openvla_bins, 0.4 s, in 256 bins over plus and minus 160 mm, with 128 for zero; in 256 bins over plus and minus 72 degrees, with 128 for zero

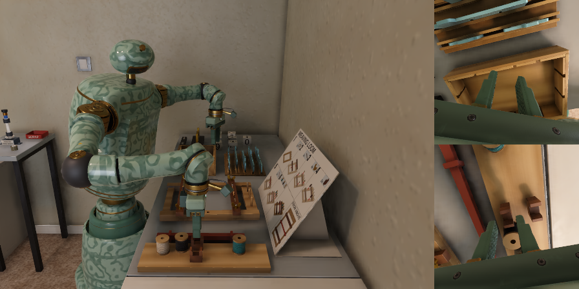R -56 239 905, -1 95 32, -1 32 -95, 30. L -7 -19 1527, -1 95 32, -45 28 -85, 30. Base. Camera 602, 1 -95 -32

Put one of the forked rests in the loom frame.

128 137 130 129 128 128 70 128 128 128 128 128 128 70 128 128 128
